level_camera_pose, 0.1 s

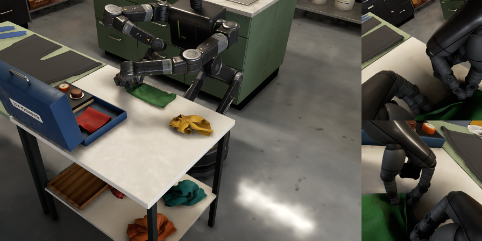R -191 1028 1656, -1 97 -23, -100 -3 -7, 0, tips 15 40 125, 22 46 124, 6 50 125, -10 43 56, -22 42 51. L -239 1027 1601, 16 96 21, 62 7 -78, 9, tips 16 -34 125, 24 -57 126, 7 -58 126, -10 -40 66, -22 -39 60. Base. Camera 1044, 2 61 79, 100 -3 0
R452757664499597477400497493000t500500500i500500500m500500500r500500500l500500500 L440757650516596521562507422009t500500500i500500500m500500500r500500500l500500500 B500500500

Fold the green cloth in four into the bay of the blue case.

R452758664499597477400497493000t503523491i498491496m499490495l501500500 L441758649516596521562507422000t499494500i500507500m499506499r500499500
